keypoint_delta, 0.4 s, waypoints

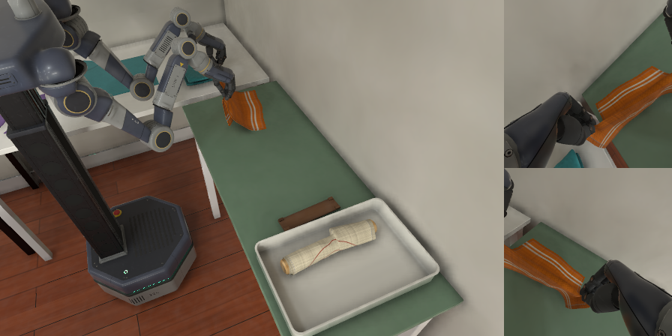R -140 716 1071, 0 100 1, 98 0 20, 0, tips 13 43 124, 22 48 125, 4 49 126, -13 47 122, -28 49 109. L -181 715 1280, 0 100 2, -98 0 -20, 0, tips 15 -42 124, 22 -51 126, 4 -48 125, -13 -47 122, -28 -49 110. Base. Camera 1681, -4 72 69, 100 6 0

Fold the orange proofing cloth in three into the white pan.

R471432519501500512501500504t508540474i496475487m502486492r500501500l500501500 L512432525500500511501500502t506459474i496526486m501512492r500500500l500500500 B500500500
